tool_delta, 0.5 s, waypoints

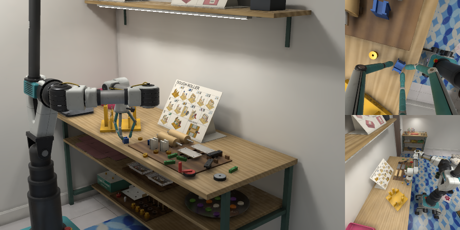R -278 826 2281, 0 100 0, -92 0 -38, 33, tips 0 -38 199, 13 8 200, -13 8 200. Base. Camera 1663, 0 29 96, 100 1 0

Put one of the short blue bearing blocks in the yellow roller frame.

R500497519499500499499t500499500i500500500m500500500 B500501500
